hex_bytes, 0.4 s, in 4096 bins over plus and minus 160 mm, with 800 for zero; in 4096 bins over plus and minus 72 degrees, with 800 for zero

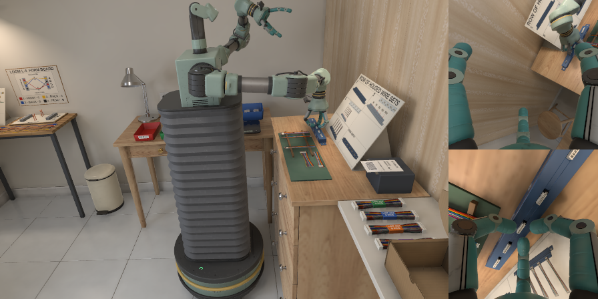R 406 610 1396, 0 100 -1, 100 0 -5, 22, tips 0 -19 133, 16 9 132, -16 10 133. L 267 159 1647, 75 49 -44, -61 25 -76, 142, tips 0 82 147, 71 -41 147, -71 -41 147. Base. Camera 1588, -4 45 89, 100 9 0

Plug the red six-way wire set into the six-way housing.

74161766E80480B9BFD8A800800800800800800800800800800800800800800800000800800800800800800800800800800800800
